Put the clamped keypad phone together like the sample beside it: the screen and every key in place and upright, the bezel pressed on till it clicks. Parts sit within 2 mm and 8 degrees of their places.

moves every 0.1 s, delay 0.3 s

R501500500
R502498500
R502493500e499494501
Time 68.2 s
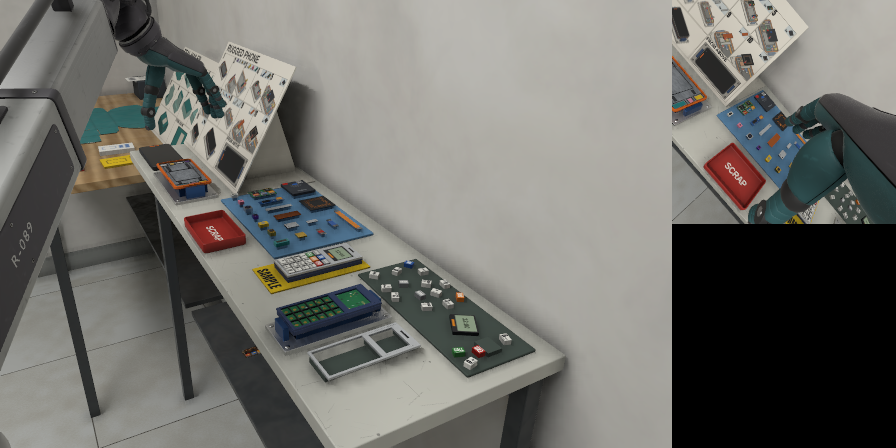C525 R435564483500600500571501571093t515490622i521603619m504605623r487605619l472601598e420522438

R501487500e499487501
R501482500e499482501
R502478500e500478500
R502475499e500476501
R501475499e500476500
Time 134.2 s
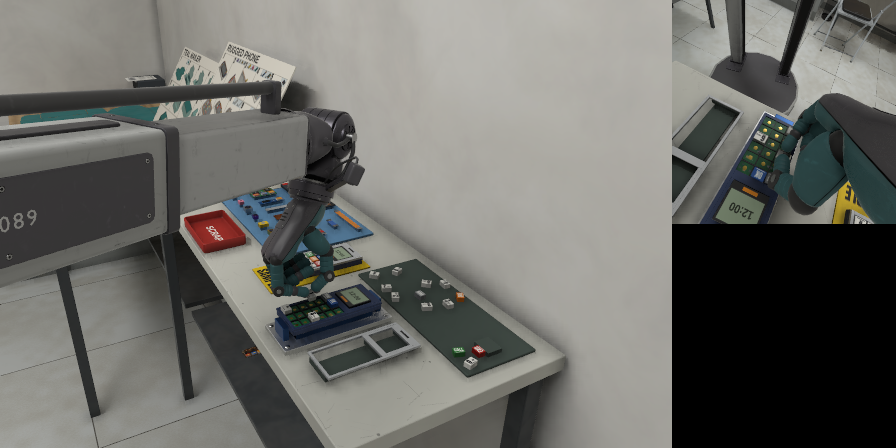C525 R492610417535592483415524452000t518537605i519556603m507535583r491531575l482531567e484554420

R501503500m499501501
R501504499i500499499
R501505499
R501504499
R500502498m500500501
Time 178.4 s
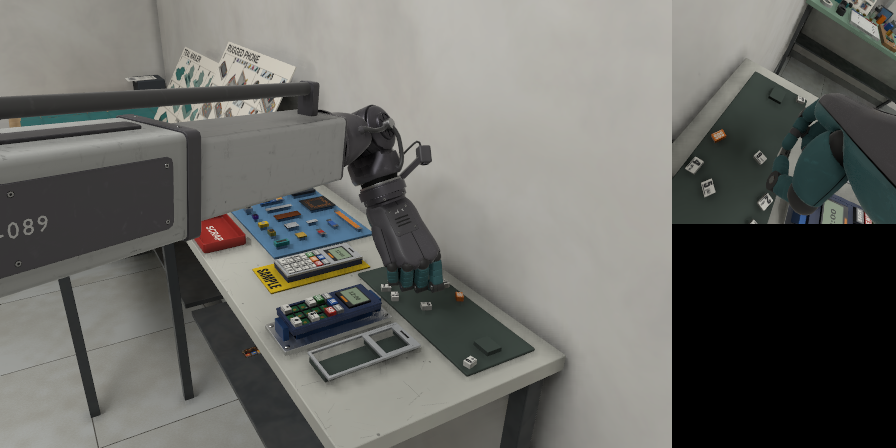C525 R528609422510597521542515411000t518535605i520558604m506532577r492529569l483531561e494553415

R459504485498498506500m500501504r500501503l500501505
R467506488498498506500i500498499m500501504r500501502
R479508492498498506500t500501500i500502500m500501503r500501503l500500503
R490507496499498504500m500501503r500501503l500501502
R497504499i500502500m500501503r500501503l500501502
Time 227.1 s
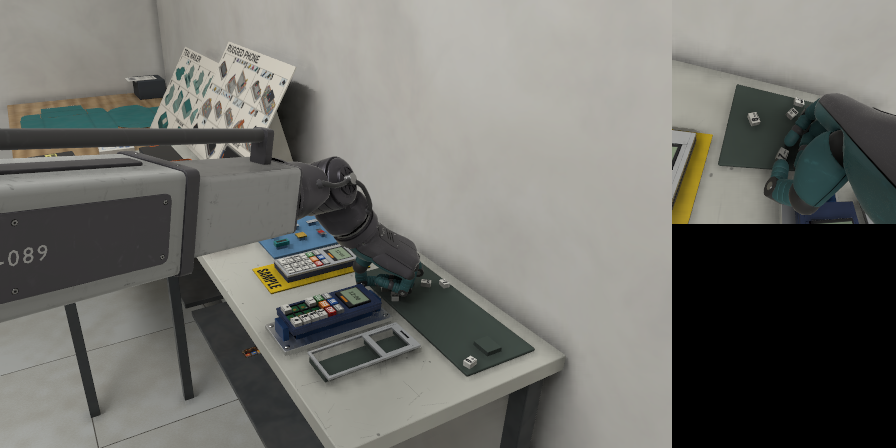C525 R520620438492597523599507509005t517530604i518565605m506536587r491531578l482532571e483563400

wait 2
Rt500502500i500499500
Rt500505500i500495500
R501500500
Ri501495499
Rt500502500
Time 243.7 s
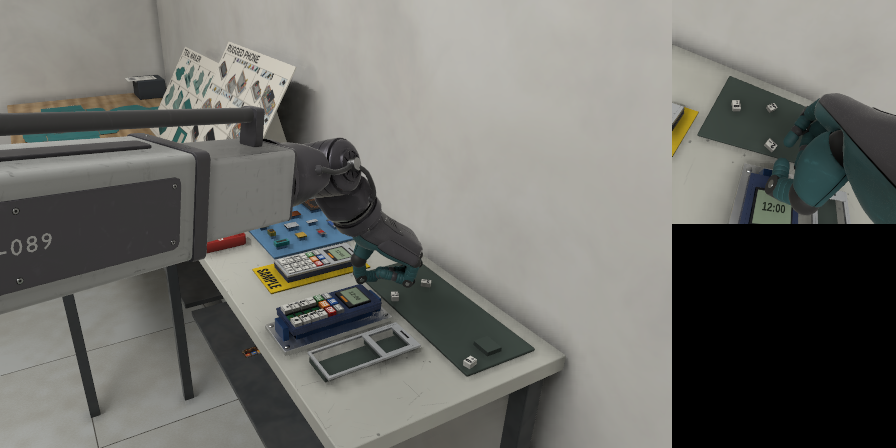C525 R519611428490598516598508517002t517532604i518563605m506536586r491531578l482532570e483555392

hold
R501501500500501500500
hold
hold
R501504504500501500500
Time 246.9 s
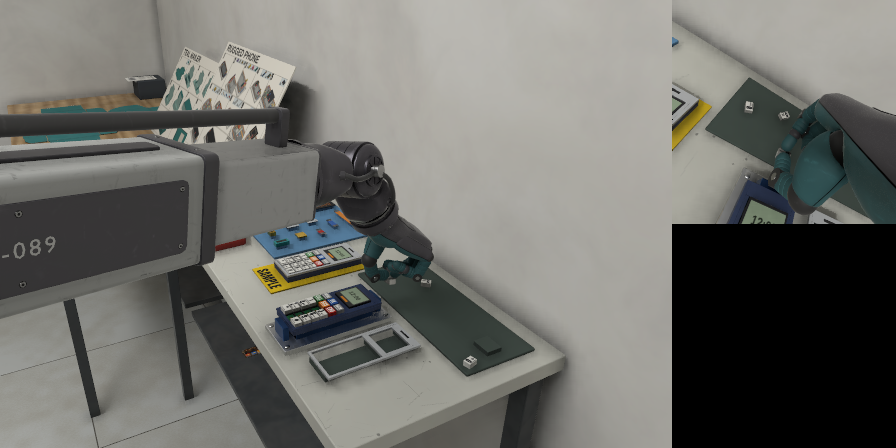C525 R520611430485599507587510549000t518538603i519557605m507533576r492529569l483531560e490555390

R492496495499467502500r500500502l500501504
R492497495498467501500i500499499m500501502
R491498496498466501500m500501502r500500501
R491498495498466501500l500500502
R491498495498467501500
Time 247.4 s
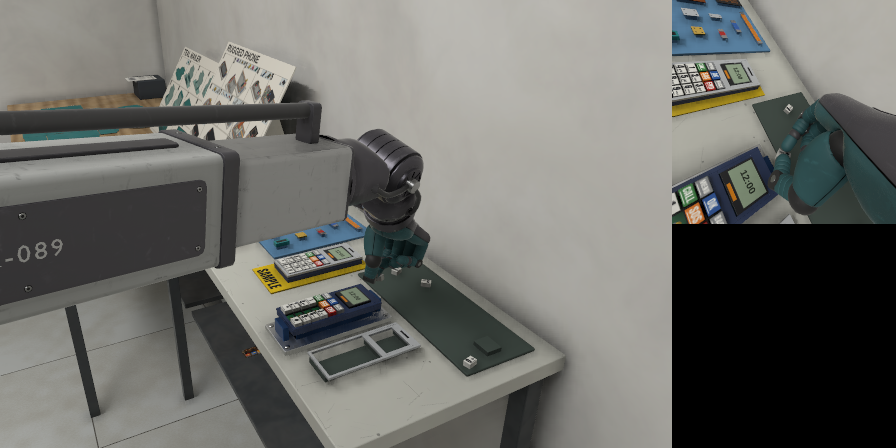C525 R515608427483598494541512591000t517537604i519556604m507534582r491530575l483532566e499552386

R490498495498467501500t500501500
R490499495498466500500i500498499r500500498l501500500
R490499494498466499500m500500499
R490499494499467498500
R490500494499467498500
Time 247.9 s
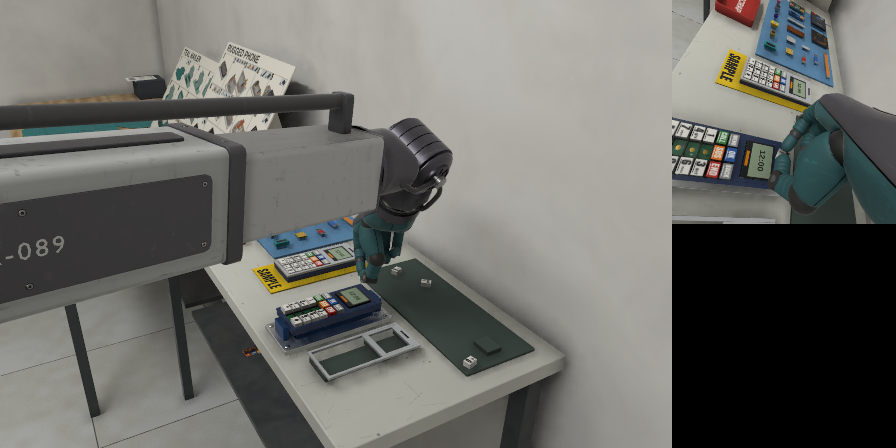C525 R510607424492598482478515596000t517537604i519556604m507535584r491530576l482532568e507551389

R489500494499466498500i500499499
R489500494498466499500r500500499
R490500493497467499500t500500499m500500501
R490500494497467500500
R490500494497467500500r499500500l500501501
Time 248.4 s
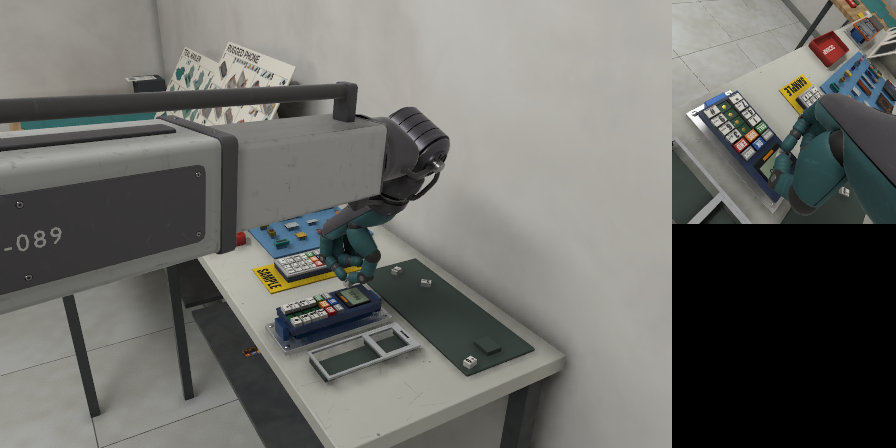C525 R505607421509598482425519564000t518537604i519556604m507535583r492531576l483531568e507550397

R490501493497467499500
R490501493498467499500t500502499i500498499r500500499l500500501
R491502493499468499500m500500498r500500497l501500499
R491503493500469499500m500499497
R491504494500474499500r500499496l501500498
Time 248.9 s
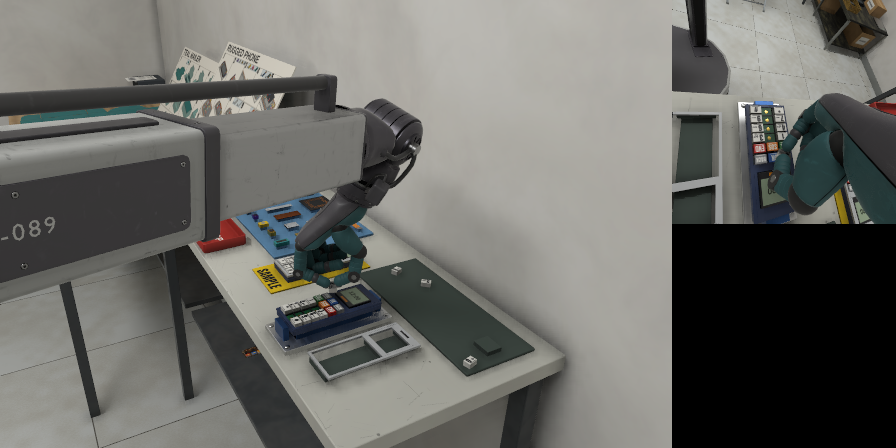C525 R499607417521597488403522506000t517536604i519556603m507535584r491531576l482532568e501549406

R493506495499482499500t500501499r500499498
R496505496499489500500l501500500
Ri500499499m500500501l500500502
Rt500500499m500501502r500500501
hold
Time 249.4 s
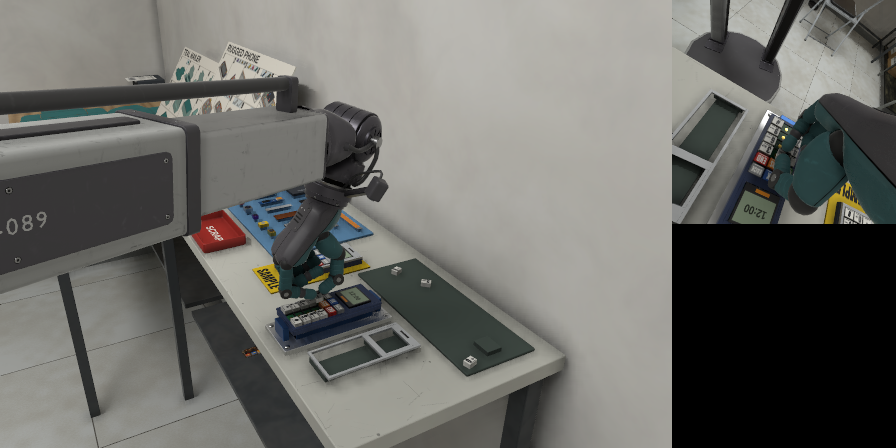C525 R494609414526596501413524457000t518537604i519556603m507534581r491530574l482532566e490551409

Ri500499500m499501502l501501502
R501503500499501499500t500502499i500498499
R501506500498501496500t500503499i501497499m500499499r500500498l501500500
R501507500498501496500m500499497r500500497l501500498
R501505500t500502499m500499496r500499496
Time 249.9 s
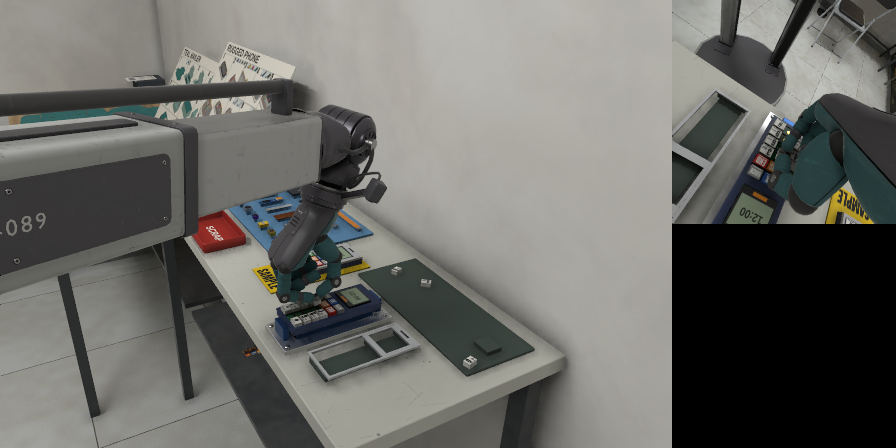C525 R494610414526597502415524454000t518537604i519556603m507535583r491530575l482531567e489551409

R501503500t500501499i500498499
R501502499m500500499r500500498
R501501498m500500501r500501500l500500502
Ri500499499m500500502r500501501
Rt500500499m500501503l500500503
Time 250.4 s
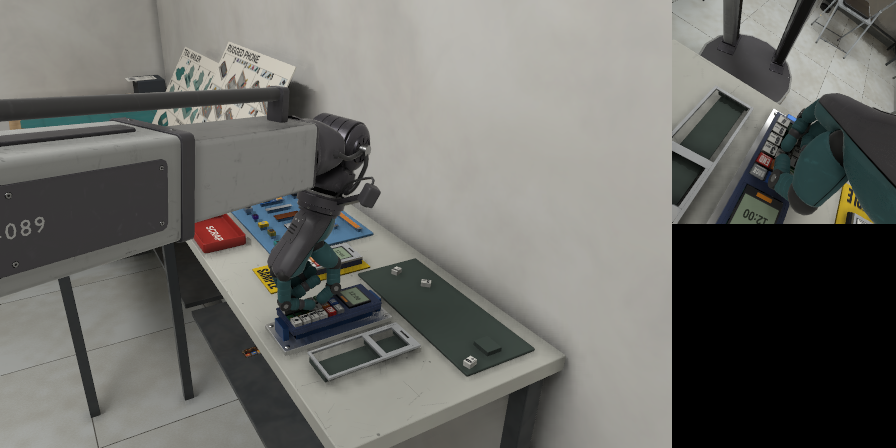C525 R494613414530595499415526454000t518537604i520556604m506534580r492530573l483532565e488554410

Rr500500501
Rm500501502r500500501
Rm500500501
Rt500501500i500500501m500499499r500500499l500500499
Rt500500501i500501500
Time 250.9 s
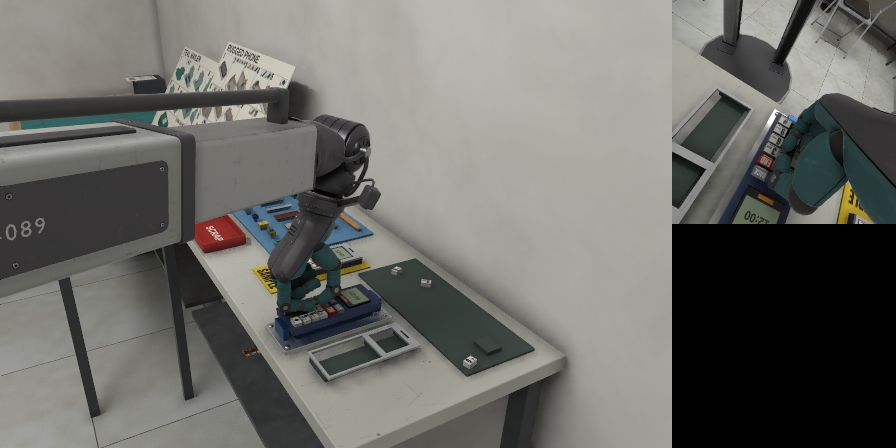C525 R494613413530595499415526454000t518537604i519556603m506535583r492531575l482531567e488554409

Rt500499500
Rt500498500i500502500
Rt500497500i499504501m500501502r500500501l500500502
Rt500499500m500501503r500500502l500501502
Rr500501503l500501502
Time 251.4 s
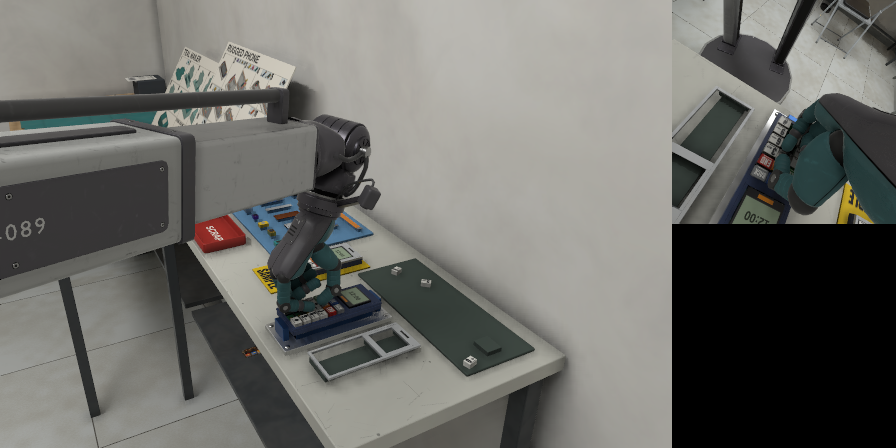C525 R494613413530595499415526454000t518537605i519557603m506534582r492531574l482531566e488554409

R501498500m500501503l500501502
R503494501l500501503
R508491504500504500500
R513491508500511501500
R517494510499519502500
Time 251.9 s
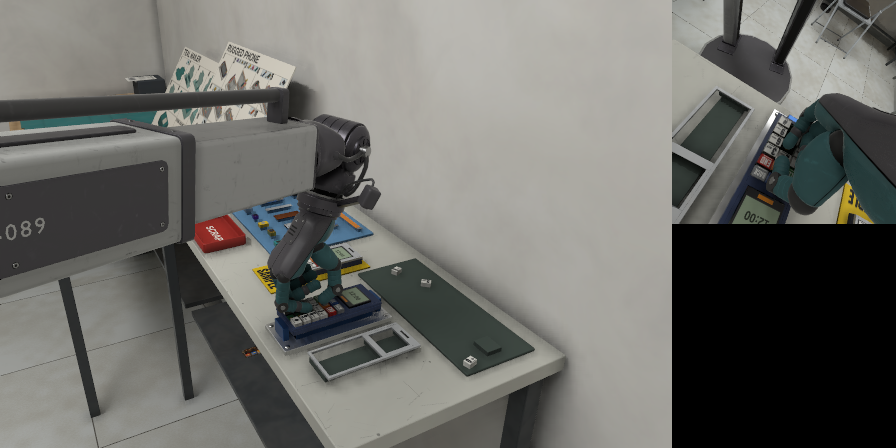C525 R494613413530595499415526454000t518535604i519560604m507535585r492531577l482532568e488554409

R519496511499526503500
R519497511501529503500
R519498510502531502500
R519499510503531501500
R519499511505531501500
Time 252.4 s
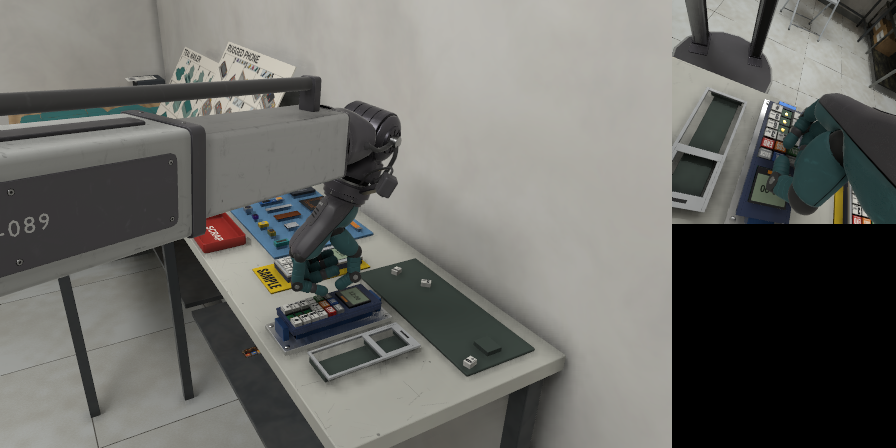C525 R501609418526596490405524479000t518535604i519561604m507536587r492532578l482533570e499551412

R519499510505531501500
R519499510505531502500
R520500510505531502500
R520500509504531503500
R519501510503531504500
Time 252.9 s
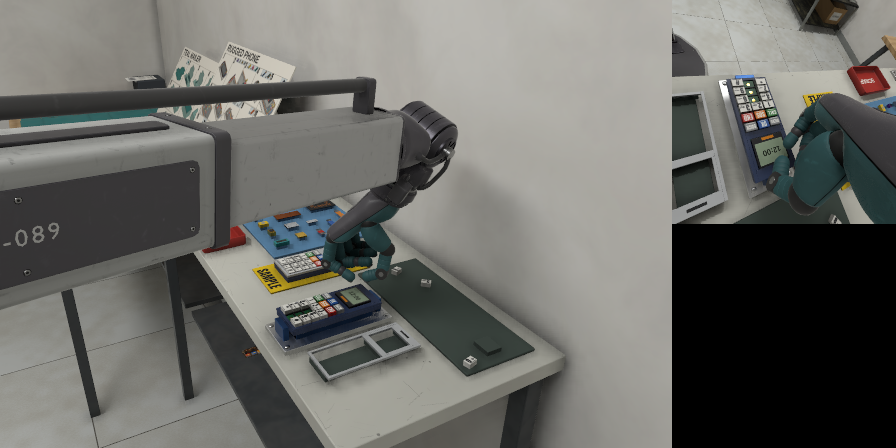C525 R510608424514597482409520537000t518535604i519561604m507536587r492532578l482533570e513551407

R519501510503531504500
R519502510503531504500
R519502509501531504500
R519503509501531503500
R518503509503531502500
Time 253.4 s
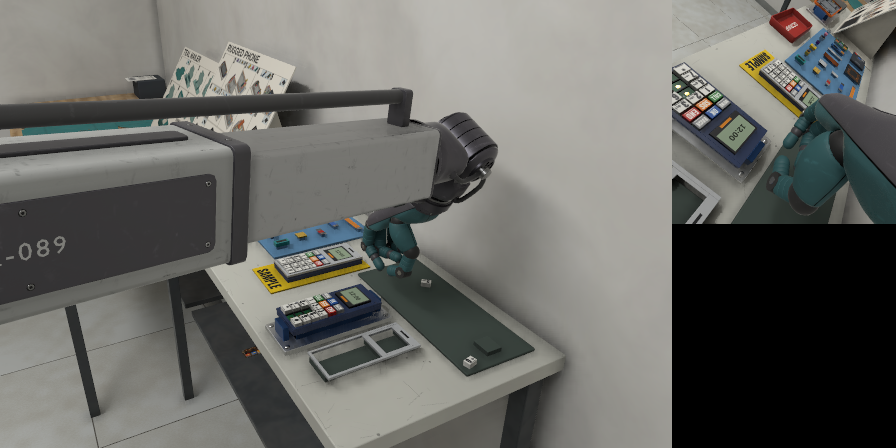C525 R520608430497599484446512583000t518535604i519561604m507536587r492532578l482533570e522552400

R518504509504531500500
R517505509504531499500
R516506508503531498500
R516508508503530498500
R513511507503525498500
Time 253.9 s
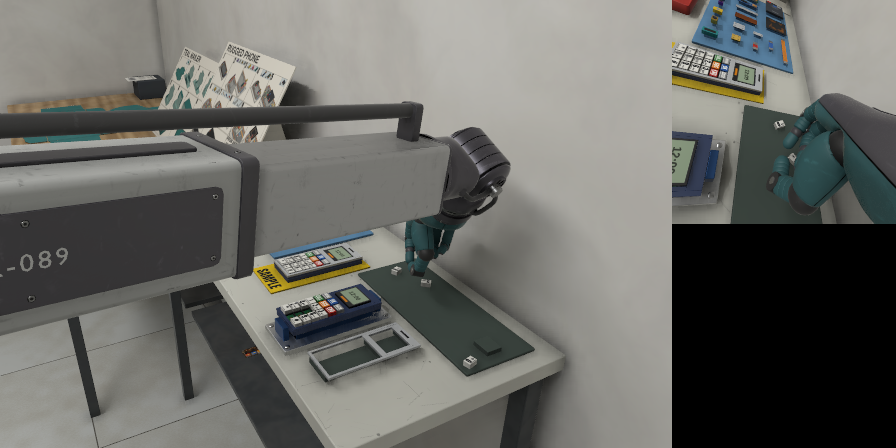C525 R530610436483598493502507600000t518535604i519561604m507536587r492532578l482533570e523555395

R508514505502518498500
R504512502501511498500
R502506500
hold
hold
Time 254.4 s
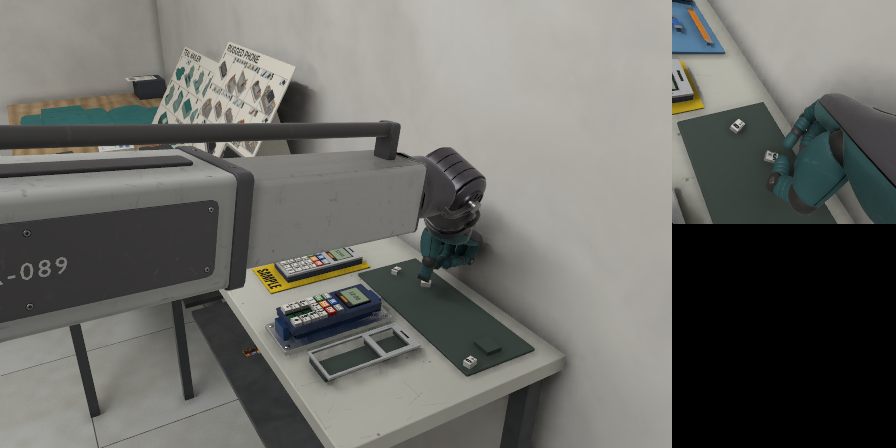C525 R538615440484599506549503587000t518535604i519561604m507536587r492532578l482533570e517560395

R497504502500501500500t500499500i500502500
R494508503t500497500i500503501
R496508502i500503500
R499506501
hold
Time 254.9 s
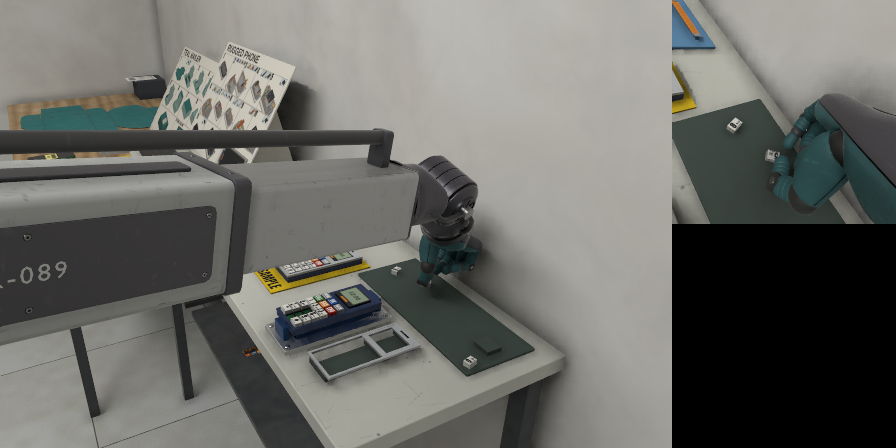C525 R537617441486599507553502585000t518535604i518561604m507536587r492532578l482533570e515562395

R501501500
hold
hold
Rt500502500i500499500
Rt500505500i500496500
hold
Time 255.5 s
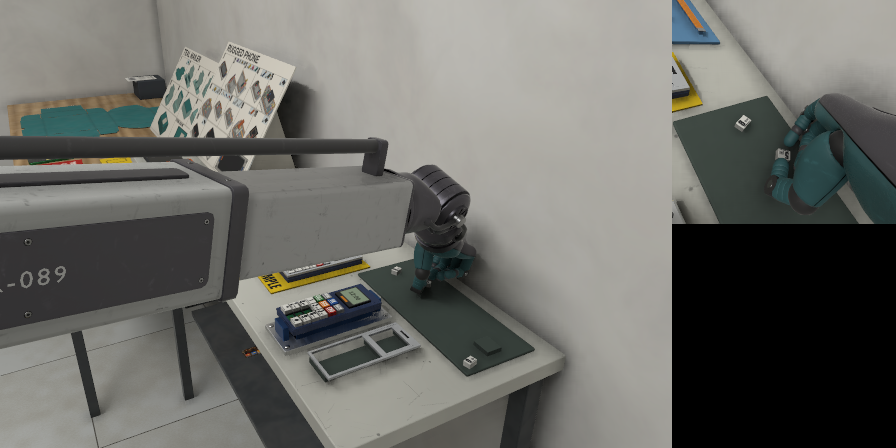C525 R536620441486599507554502584003t518532604i519564604m507536587r492532578l482533570e514565396

Ri500496500
Rt500502500i501497499
hold
hold
Rt500501498i500496498m500500499r500499499l501499499
R500499500m500499497r500499497l501499498
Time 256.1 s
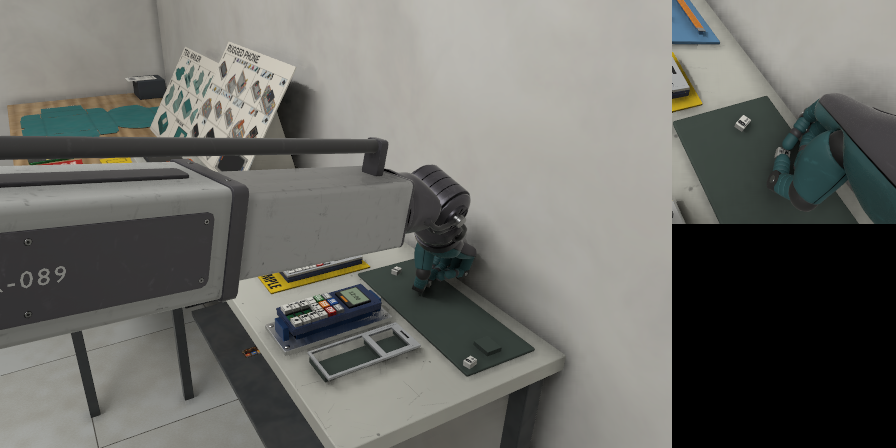C525 R536620441486599507554502584000t518537604i519559604m507536587r492532578l482533570e514565396

R500496500t500502498i500496498r500499496l501499497
R500492499500499500500t501504498i501496498m500499496l501500497
R497487498500493500500t500505498i501495498m500499496r500499496l501500497
R494483496499485500500t500506497i501494497m500498496r500499496l501500497
R491483494498477501500t500507496i501494497m500499496r500499496l501499496
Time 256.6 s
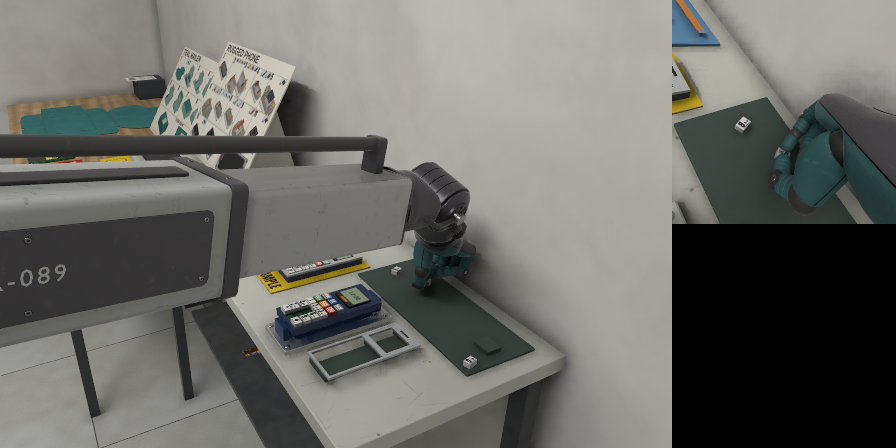C525 R536619441486599507553502585000t518537604i519557603m507535584r492531575l482532568e514564396

R487486492497472501500t500506496m500499496r500499496l501500496
R485490490497469501500t500505497i501496498m500499496r500499496l501500496
R483493489497468501500t500504498i501497499m500499496r500499496l501500497
R483494489497468500500t500503498i500498499r499500497l501500499
R482495489497468499500t500502498m500500501r499501500l501500502
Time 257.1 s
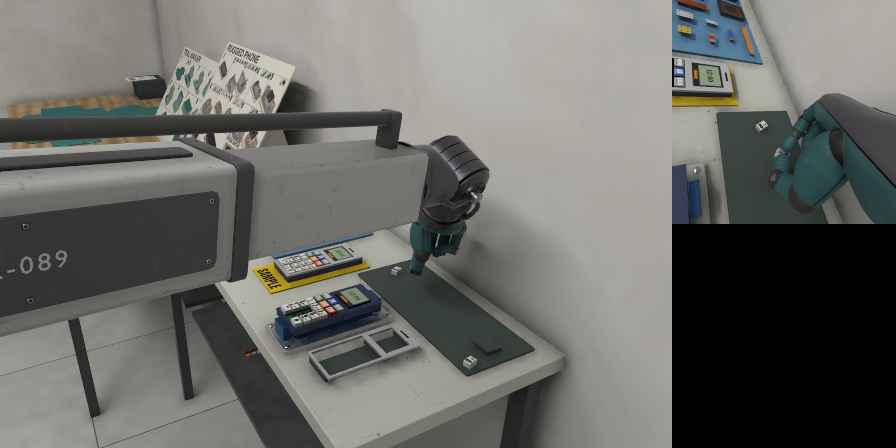C525 R531611438485599498518505598000t518537605i519556603m507534578r492529570l483531562e518557394

R481496489497468499500i500499499m500501503r499501502l500500504
R481497489498468498500m500501505r500501503l500500505
R481498488498468497500t500501499m500501505r500500503l500501505
R481499488498469497500m500501504r500500503
R480499489498469497500m500501503r500500503l500501503
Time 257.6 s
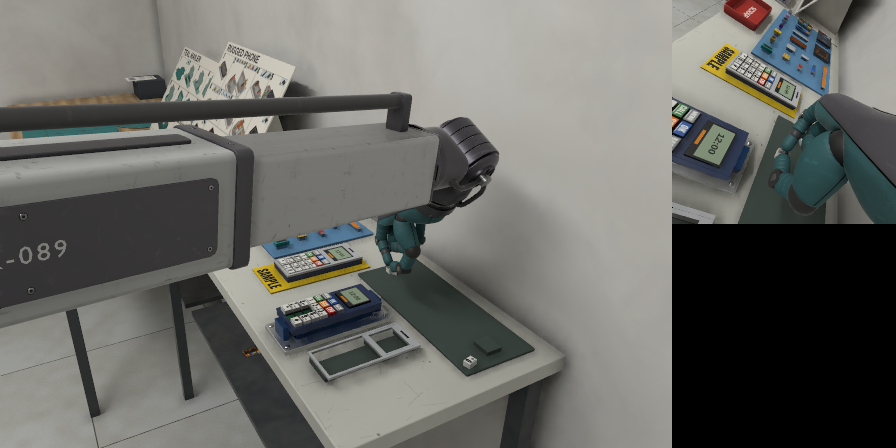C525 R520608431493599486458510590000t518537604i519557604m507533577r492530570l483531562e521553397

R480499488497468497500m500501503l500500503
R481499488497468498500i500499500
R481499488496468499500r499501501
R481500487496469499500
R481501488497469499500l501501501
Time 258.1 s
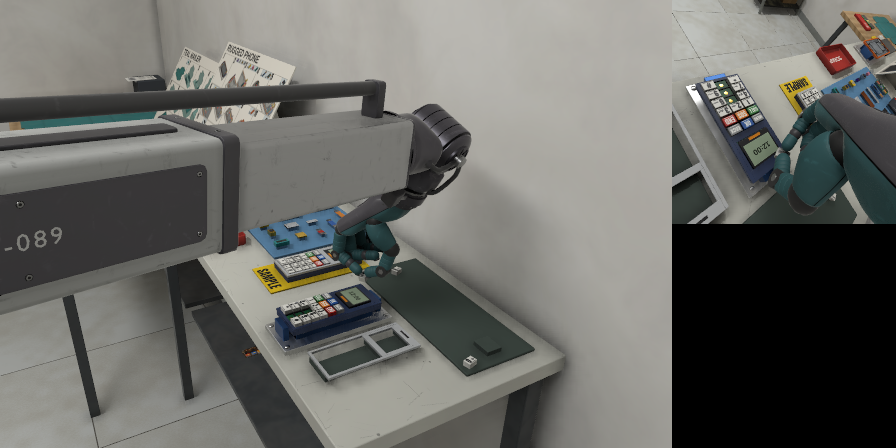C525 R510607425510598485415516550000t518537604i519557603m507535583r492530575l482531567e515550403

R481501487498468498500
R481501487499468498500m499501501
R481502487500470498500
R482503487500472498500
R484505489500478498500t499500500
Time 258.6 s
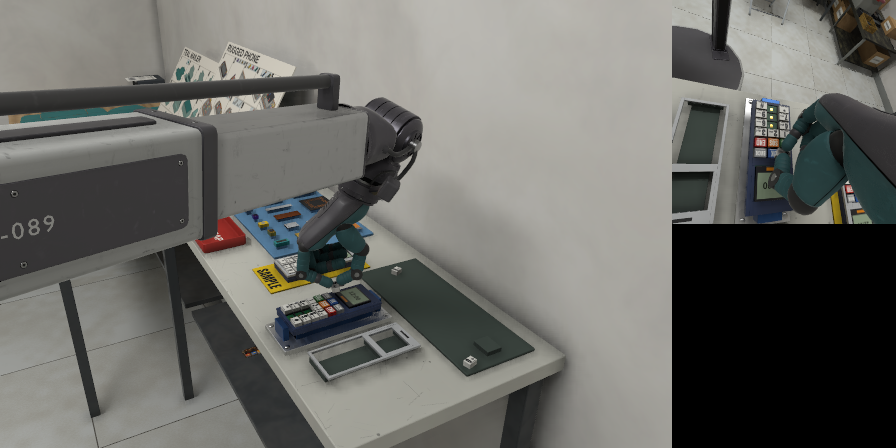C525 R500607418522597491402521493000t518537604i519557604m507535584r491531576l482532568e502550409

R488507491500485499500
R494505495l500500501
R499502498499498500500t501500500
Ri500499499r501500500
hold
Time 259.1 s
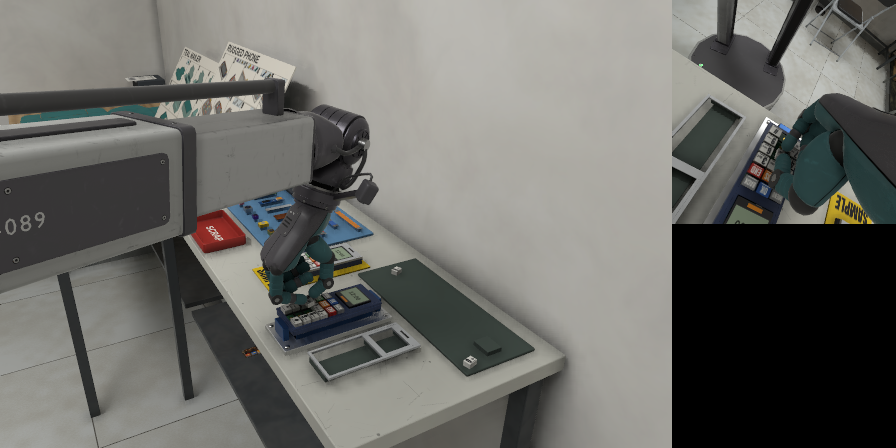C525 R491610412526596502414524454000t517537604i519557604m506536585r491531576l482532568e487551407

R501500500500501500500m500500501
R501502501499505499500
R502503502497509498500r499500500
R502504501498507499500
R501504500
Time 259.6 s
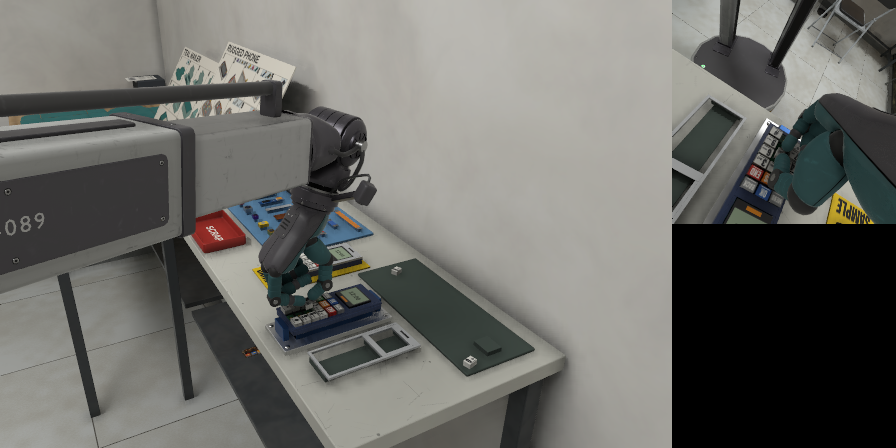C525 R491610412527596501414524455000t518537604i519556603m506536585r492531576l482532569e486551407

R501504500
R501504500
R501503498
R500501497
hold
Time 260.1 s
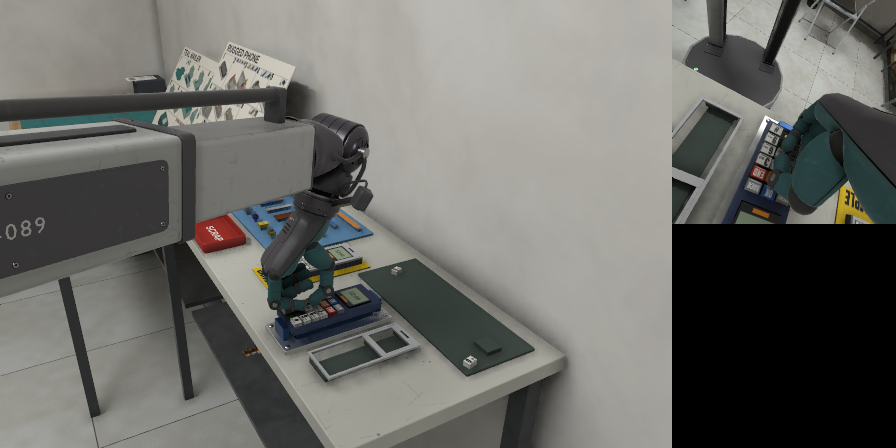C525 R491612413528596497411524461000t518537604i519556603m506535586r491531577l481532569e487554408

Rt499500499
hold
hold
hold
Rt501500500i500500501
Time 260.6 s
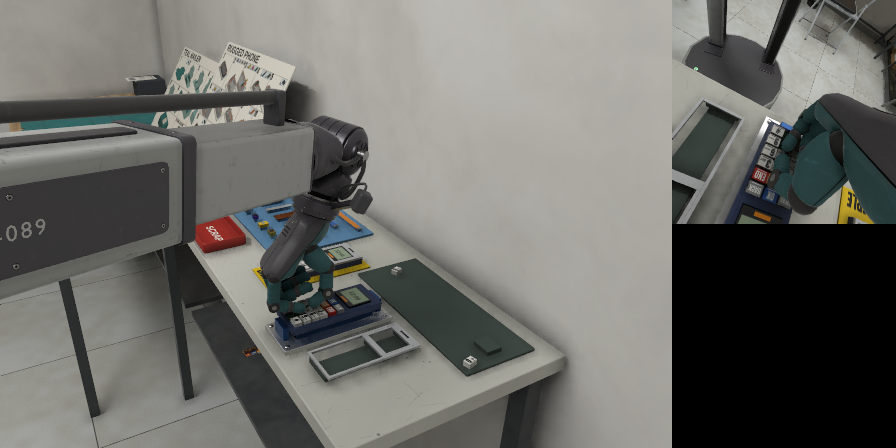C525 R491613412528596497411525461000t518537604i519556603m506535586r491531577l481532569e487554407

Ri500501500
Rt501499500
Rt500498501i500502500
Ri499504500r500500501l500500501
Rt499499500i499503501m500501501
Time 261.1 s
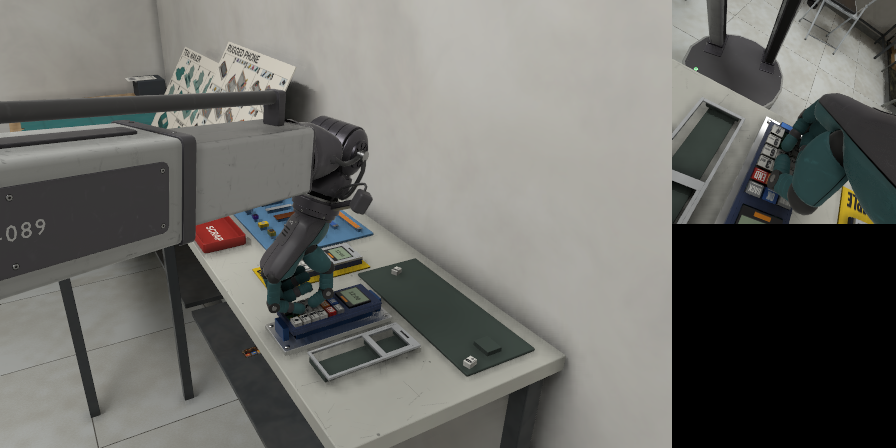C525 R491613412528596497411524461000t518537604i519557604m506536586r491531577l481532569e487554407

Rl501501501
R502498501l501501501
R503494502
R505492504500504500500
R508493507500511501500
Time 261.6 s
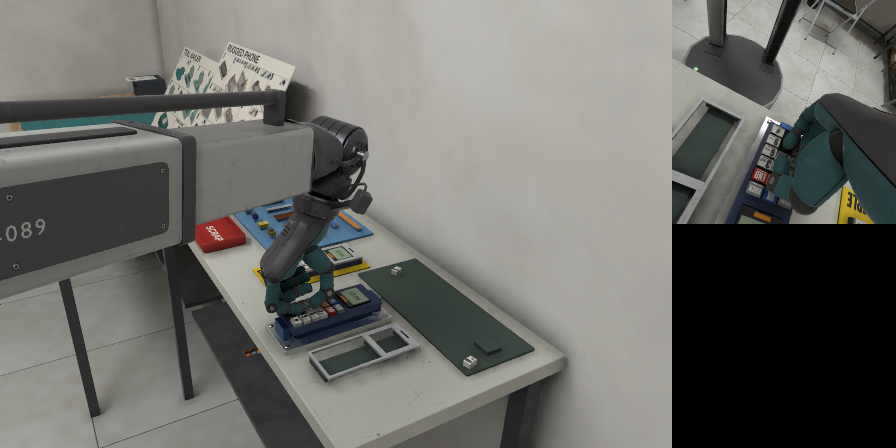C525 R491613412528596497411524461000t517535604i519560604m506536586r491531578l482532570e487554407

R510495510500519501500
R511496511500526501500
R510497511502531501500
R511498510503534500500
R511498510504535500500
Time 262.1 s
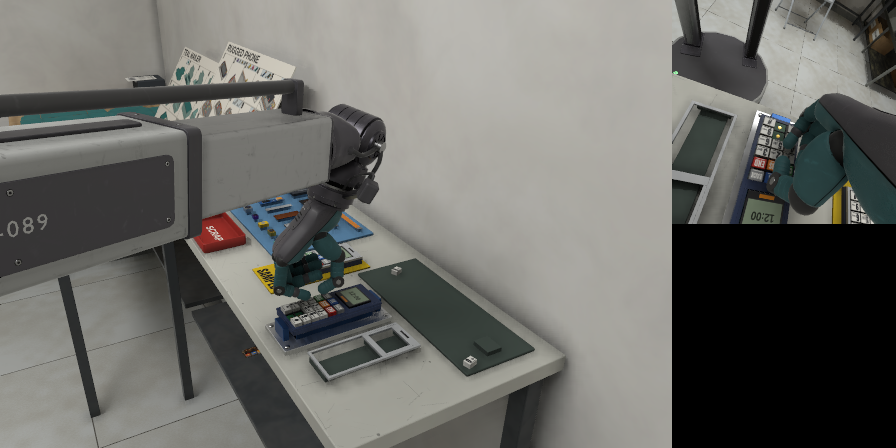C525 R494609416526596490405524481000t517535604i519560604m506536586r491531578l482532570e492552409

R511499510504534501500
R511499510504534502500
R512499510503535503500
R512499509503535504500
R512500509502534504500
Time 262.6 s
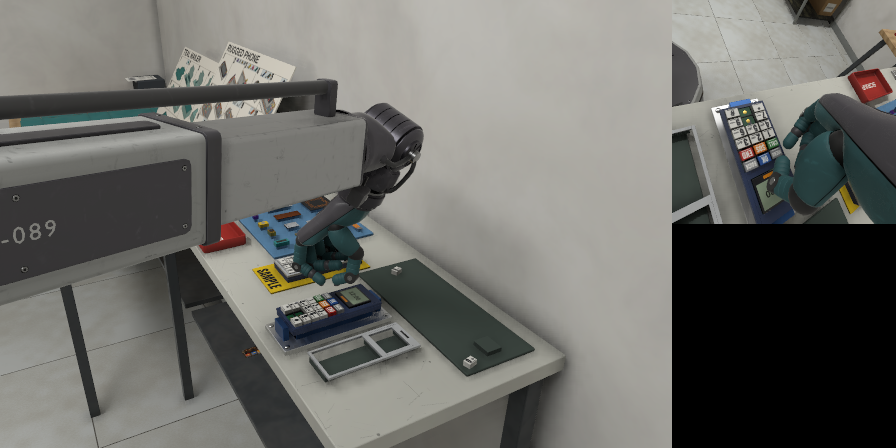C525 R499608422514597481413522544000t517535604i519560604m506536586r491531578l482532570e502550404

R511500509501534504500
R511500510500535505500
R511501509501535505500
R511501509501535503500
R511501509502535501500
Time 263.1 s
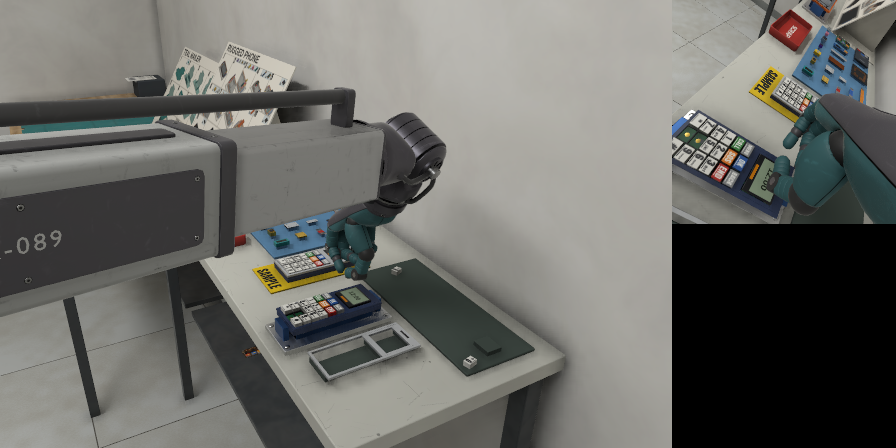C525 R505608427493598480458516589000t517535604i519560604m506536586r491531578l482532570e506551397

R511501509503535500500
R510500508503535500500
R509500508502534499500
R509501508502534499500
R509501509503535499500
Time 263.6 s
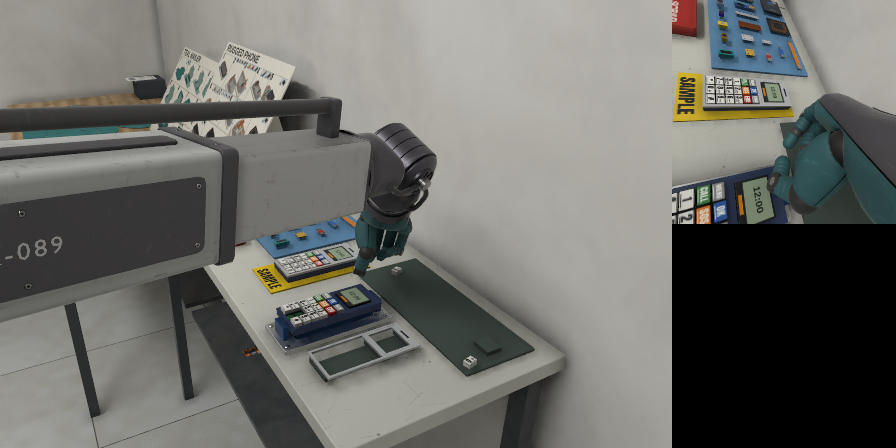C525 R510608433477597493523513597000t517535604i519560604m506536586r491531578l482532570e503553392

R509501509503535498500
R509502509502535498500
R509503508502535498500
R508503509501535497500
R508503510501535497500
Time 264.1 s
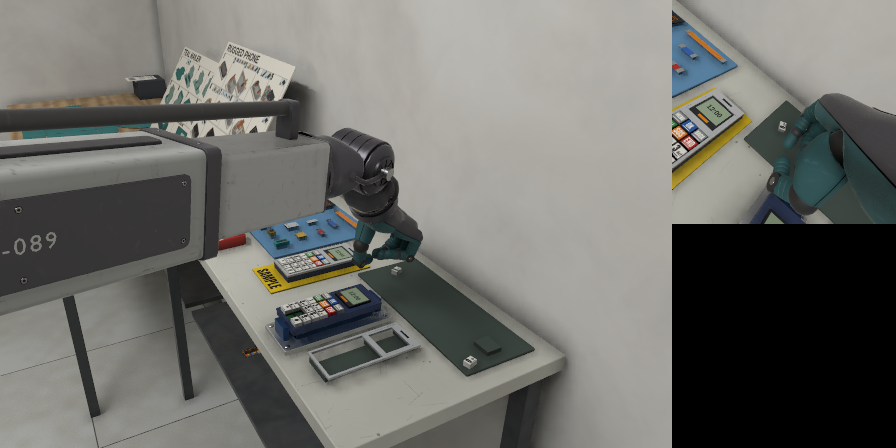C525 R515609439479597511578509562000t517535604i519560604m506536586r491531578l482532570e492554393

R508503510501535497500
R508504509500535497500
R507504509500534497500
R507506510500533497500
R507508509500531498500
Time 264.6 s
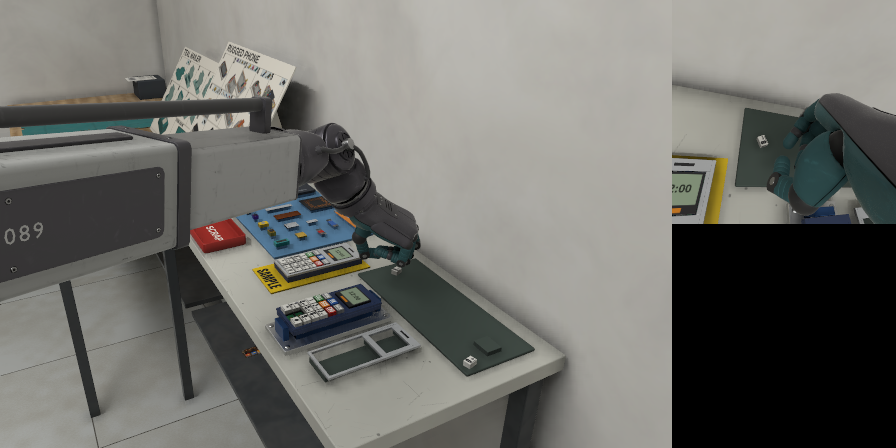C525 R520611444494597523600506500000t517535604i519560604m506536586r491531578l482532570e483556406

R506510507499526498500
R504511504499519498500
R502509503499511499500
R501505501
hold
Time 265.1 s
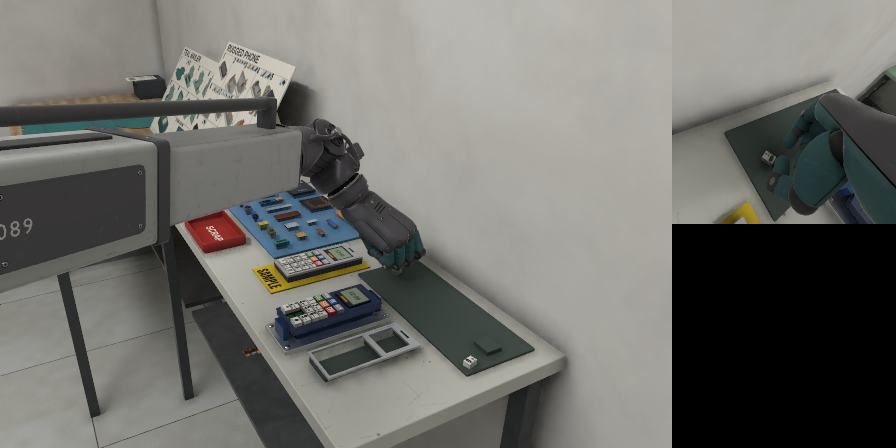C525 R524615449512597522584502446000t517535604i519560604m506536586r491531578l482532570e481561427

hold
hold
R504504503500501500500t500497500i499503500
R506507505
R504508503
R501506501i500501500
